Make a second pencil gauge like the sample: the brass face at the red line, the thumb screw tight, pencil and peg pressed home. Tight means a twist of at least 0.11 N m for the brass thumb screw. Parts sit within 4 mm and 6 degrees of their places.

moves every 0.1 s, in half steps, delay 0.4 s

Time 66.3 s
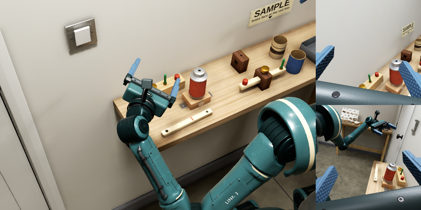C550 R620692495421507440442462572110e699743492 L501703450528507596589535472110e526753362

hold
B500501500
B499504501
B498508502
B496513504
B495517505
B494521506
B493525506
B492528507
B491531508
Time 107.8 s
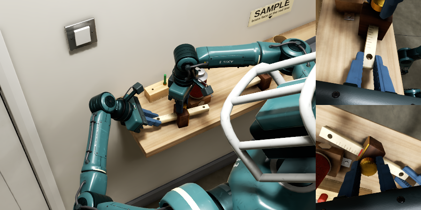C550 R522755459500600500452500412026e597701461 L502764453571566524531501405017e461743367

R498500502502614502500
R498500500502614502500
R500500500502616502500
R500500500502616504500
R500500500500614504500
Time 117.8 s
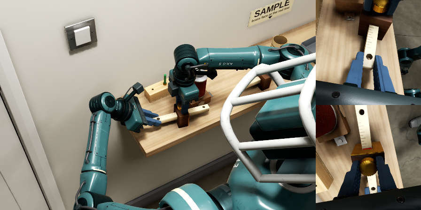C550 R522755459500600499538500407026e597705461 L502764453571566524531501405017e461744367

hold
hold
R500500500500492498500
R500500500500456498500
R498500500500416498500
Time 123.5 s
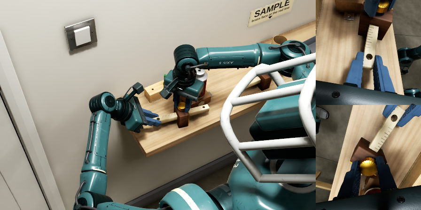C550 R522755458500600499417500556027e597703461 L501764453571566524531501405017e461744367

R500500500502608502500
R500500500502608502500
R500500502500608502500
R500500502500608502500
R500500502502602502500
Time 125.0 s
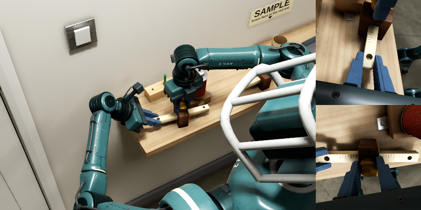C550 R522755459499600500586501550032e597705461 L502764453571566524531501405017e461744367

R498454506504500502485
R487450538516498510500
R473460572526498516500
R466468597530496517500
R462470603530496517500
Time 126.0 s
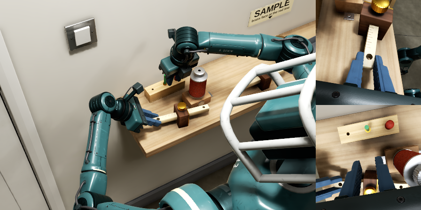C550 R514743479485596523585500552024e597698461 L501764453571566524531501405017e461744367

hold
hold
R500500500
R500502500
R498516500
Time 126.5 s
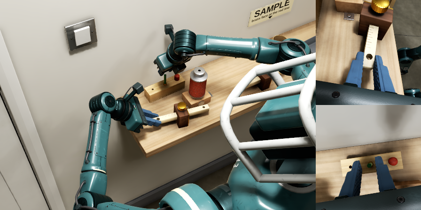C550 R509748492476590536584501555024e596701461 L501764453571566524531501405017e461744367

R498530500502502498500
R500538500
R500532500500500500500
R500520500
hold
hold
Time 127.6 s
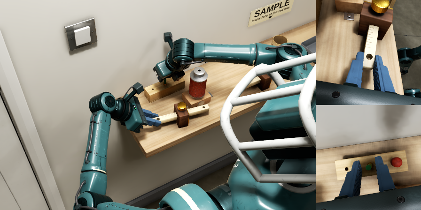C550 R509755492477590537584500554024e595705461 L501764453571566524531501405017e461744367

hold
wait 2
R500478500
R500456500e500468502
R500442500e500466502
R502442496e502470500
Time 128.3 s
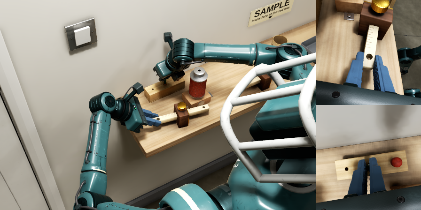C550 R509755492477590537584500554006e595705461 L501764453571566524531501405017e461744367

R512446478500502500500
R525454456500506500500
R545470431500510500500
R563486419498512500500
R575492415498512500500
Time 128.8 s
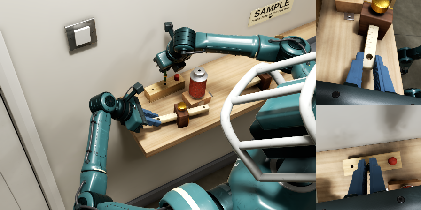C550 R509744491476590537584500554006e596699461 L501764453571566524531501405017e461743367

R581494417498512500500
R583496419498512498500
R579502427498512498500
R553522447500510498500
R526542472
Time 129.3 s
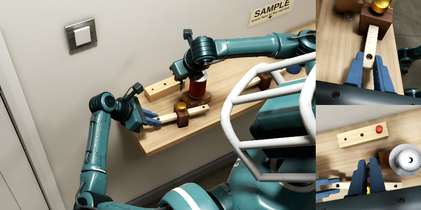C550 R523737473479590539589500546006e607695463 L501764453571566524531501405017e461743367

R508536488498504498500
R502514498498502500500
hold
R500500500
R502500502
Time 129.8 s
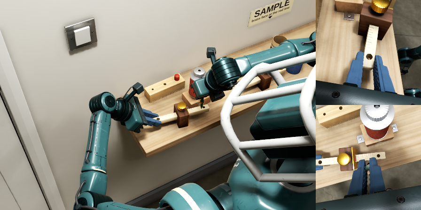C550 R537742459483590541592499540006e616696464 L501764453571566524531501405017e461743367

R508502518
R515506532
R515512532
R510514522
R504518510
R500520504e504502500
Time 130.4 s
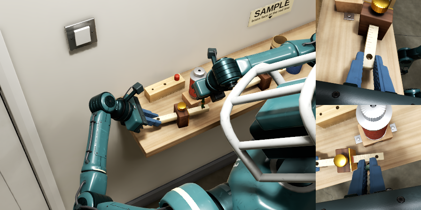C550 R538742462483590540592500539006e617697464 L501764453571566524531501405017e461743367

R500522500
R500518500
R500512498
R500504500
hold
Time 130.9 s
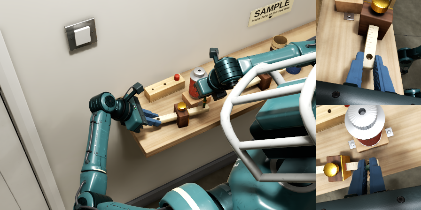C550 R540747465483590540592500539006e621699464 L501764453571566524531501405017e461743367

hold
R500510500
R500520500
R500524500 L500500500502498500500
R500520500
R500518500 L500502500
R500516500 L500504502
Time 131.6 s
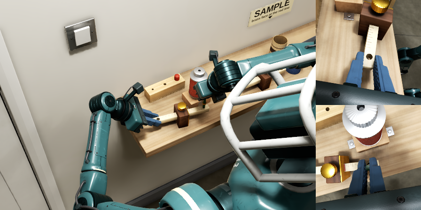C550 R540749465483590540592500539006e621700464 L501764453571566524531501405017e461743367

R500516498 L500506502500500500500
R500520498 L500508502
R500524498498498500500 L500510500
R500528500 L500514500
hold
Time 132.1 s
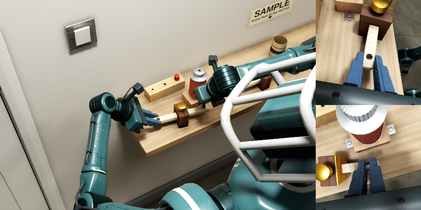C550 R540754466483590541592500539006e621703464 L502764453571566524532501405018e461744367

hold
R500516500 L500510502
R500506498 L500506502
R500498498 L500504500
R500492498 L500502500
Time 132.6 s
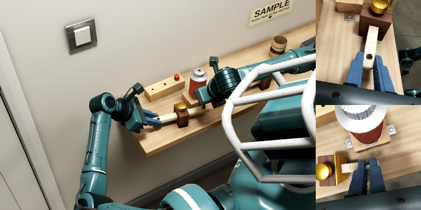C550 R540754466482589542592500539006e622703464 L502763453571566525532502405018e461744367

hold
hold
hold
hold
R500500500
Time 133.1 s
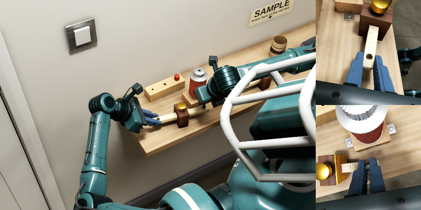C550 R540754465482590541592500539006e621703464 L502764453572565524531501405018e461744367

R500502500500500500512
hold
R500502500
R500502500
R500498500
R500474500500502500500
R500448500500504500514 L500500500500500500510
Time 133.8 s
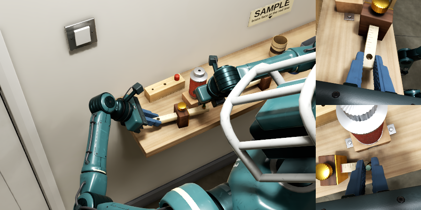C550 R540754465482590541592500539012e621703464 L502764453572565524531501405017e461744367

R498430504502516500500
R494424512504528500500e464454499 L500504500
R482426524506536500500 L496514500498502502500
R475434538506540500500 L494526498
R467452553506540500500 L494520500
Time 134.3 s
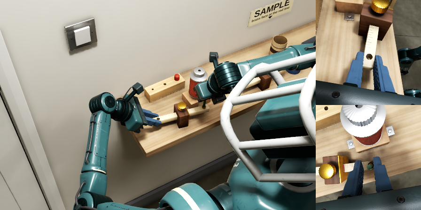C550 R540749465483590541592500538018e621701464 L502764453571566524531501405019e461744367

R461464561506540500500e436468489 L498508500500500502473
R459476567506540500500e432470485
R459486569508540500500
R459504567508538500500
R461520565508538500500
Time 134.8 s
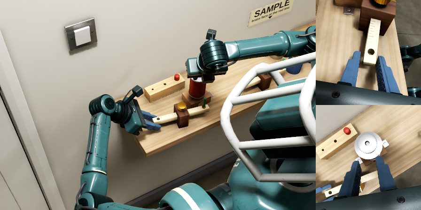C550 R535732473497588548600499508031e609691463 L501767453571566523530500405027e462744367

R467540557508540502500
R475558544508540502500
R483570530508538500500
R488576520506536500500
R494574510506528502500
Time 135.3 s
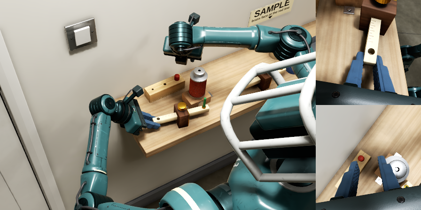C550 R524730490516586549596498473032e590688458 L501767453571567523530500405017e462744367

R500564504504518502500
R500538502
hold
R500502500
hold
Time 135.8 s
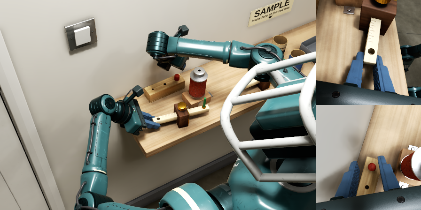C550 R520748497532583545582500442032e574698451 L501767453571567523530500405017e462744367

R502504500
R502518500500500498500
R502534500
R502540500
R500536500500498500500
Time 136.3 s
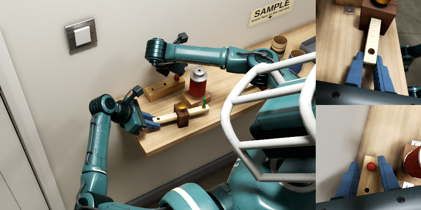C550 R520753497533583545580501440032e573700450 L501767453571567523530500405017e462744367

R500522502
hold
hold
R500500498500500500468
hold
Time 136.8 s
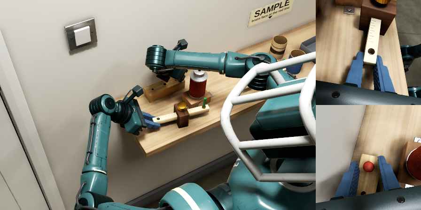C550 R521760497534583545580500440032e573704450 L501767453571567523530500405017e462744367

R500500500
hold
hold
hold
hold
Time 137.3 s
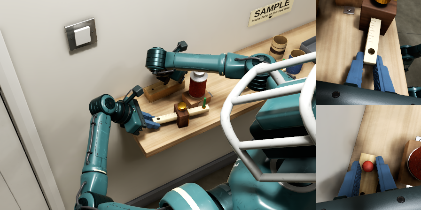C550 R521761497534583545580500441022e573705450 L501767453571567523530500405017e462744367

hold
R500478500
R500456500500498500500
R498452498500490500500
R498466498500478500500
R496476494498468498500
R494480492498464498500
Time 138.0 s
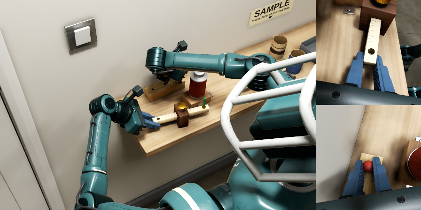C550 R521760497534583545580500441016e573704450 L501767453571567523530500405017e462744367

R492484486498462498500
R492486484500460500500
R492490480500460500500
R490492480500460500500
R490492478498462498500
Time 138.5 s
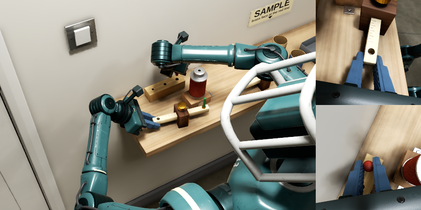C550 R520751496524583551591499459016e580698454 L501767453571567523530500405017e462744367

R490492478498462498500
R490494476498460500500
R492496476500460500500
R492496476500462500500
R490498476498462498500
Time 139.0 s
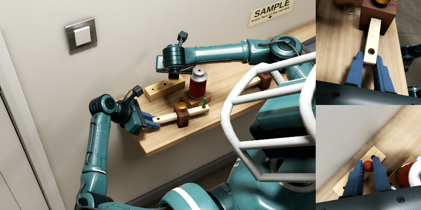C550 R517747491504583556600499493016e589696459 L501767453571567523530500405017e462744367

R490498474498460498500
R490496472500460500500
R492496474500462500500
R492498474498462500500
R492498472498460500500
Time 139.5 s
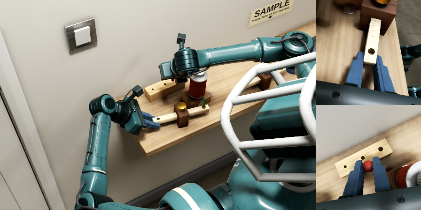C550 R515746485485583554596499528016e598695461 L501767453571567523530500405017e462744367

R492498472500460500500
R492498472500460500500
R492500472498462498500
R492500472498462498500
R491500470498460500500
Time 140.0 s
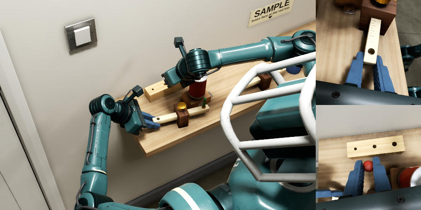C550 R512745478467583545580500560016e605695463 L501767453571567523530500405017e462744367

R493500470500460500500
R494500472500462500500e516500502
R493502470500460500500e512498500
R493502470498460500500
R495506470498460500500
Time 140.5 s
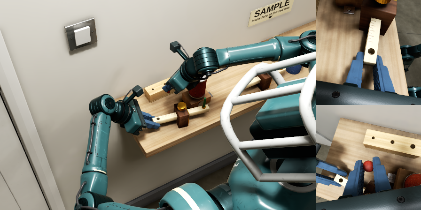C550 R510744471453583530554500584016e610696463 L501767453571567523530500405017e462744367

R494502472500462500500
R496510472500462498500
R496510474500460498500
R496516476500460500500
R498520480500462500500
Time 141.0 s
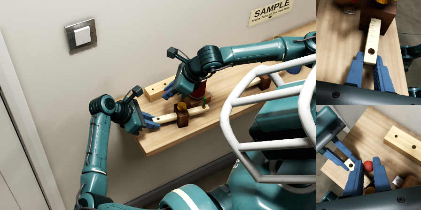C550 R509744463445583511521500598016e613697464 L501767453571567523530500405017e462745367

R500528488500470500500
R500530494500482500500
R500522498500492500500
hold
hold
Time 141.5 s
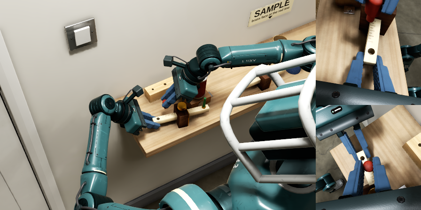C550 R508748457445583492486500599016e613701464 L501767453571567523531500405017e462745367

hold
R486500490
R472504480
R470508479
R480512486500498502500
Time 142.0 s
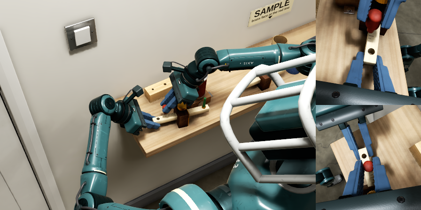C550 R508752456446583488478500598016e612704464 L501767453571567523531500405017e462745367

R490516494
R498520498
R500520498
R500518500
R502516500
